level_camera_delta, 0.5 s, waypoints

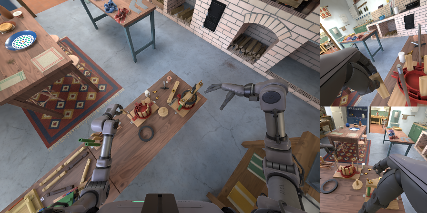R 292 523 245, -42 87 -25, -51 0 86, 96, tips 15 -12 123, 26 105 124, 5 106 125, -16 106 122, -40 102 103. L -297 772 271, 23 95 23, 11 20 -97, 6, tips 15 -35 124, 21 -57 125, 5 -56 125, -12 -41 57, -27 -39 53. Base. Head 0 69. Camera 981, 0 93 36, 100 0 0

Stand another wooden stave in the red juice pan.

R500500500t500500500 L612437571499572499494t502481493i499509496m500508496r500499499l500499499
